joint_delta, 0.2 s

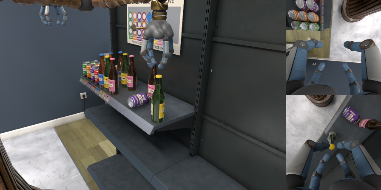R joints -36 85 87 109 -86 -95 -65, 630 -390 281, 0 1 -100, 99 -14 -1, 40, tips 0 -30 179, 30 0 179, 0 30 179, -30 0 179. L joints 100 106 -83 126 107 -86 78, 439 522 403, 0 0 -100, -63 -78 0, 100, tips 0 60 179, 59 0 179, 0 -60 179, -59 0 179. Torso joints 599. Base. Camera 62 -1096 502, 53 76 -38, 82 -57 1

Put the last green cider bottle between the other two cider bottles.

R509487507498516510479500t500500500i500500500m500500501r500500500 L500500499500499500500501t500499500i500500500m500500500r500500500 B500500500
